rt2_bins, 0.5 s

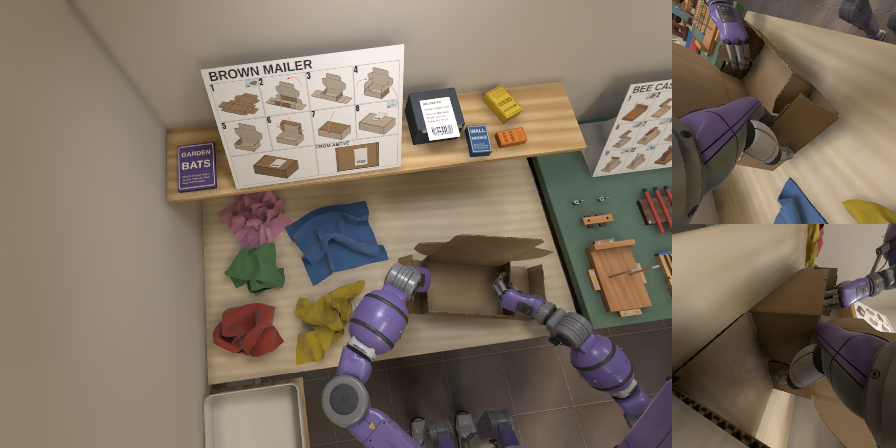R 527 -102 28, 77 -12 -62, 15 99 1, 0, tips 14 39 124, 21 53 125, 4 53 125, -13 51 122. L 570 196 68, 36 26 -90, 14 93 33, 0, tips 15 -39 125, 20 -51 125, 4 -53 124, -13 -53 123. Base. Camera 376 407 1216, 32 -3 -95, -13 -99 -1

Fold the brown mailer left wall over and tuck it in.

0 128 128 128 128 128 128 255 128 128 128 128 128 128 128 128 128 128 128 128 125 109 140 172 121 127 255 128 128 128 128 128 128 128 128 128 129 129 128 128 128 128
